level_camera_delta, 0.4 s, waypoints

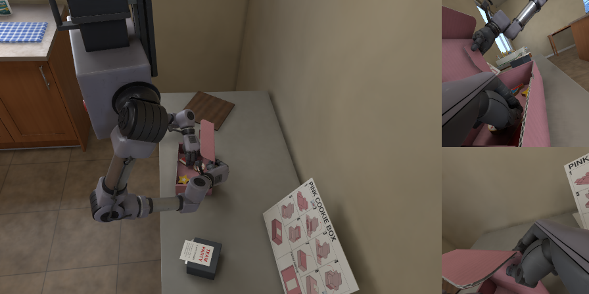R 67 1057 815, -15 46 87, 99 5 15, 2, tips 13 29 124, 20 46 124, 5 46 125, -12 43 56, -28 40 51. L -57 1224 925, -3 90 -43, -40 38 83, 0, tips 15 -46 122, 21 -52 126, 5 -47 124, -12 -43 56, -28 -40 51. Base. Camera 1252, 6 76 65, 100 -8 0

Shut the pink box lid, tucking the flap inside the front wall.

R500502500500500500498t502540481i498481490m500479484r500500500l500500500 L498494506515505496500t502486493i499511496m500506497r500499498l500499499 B500500500
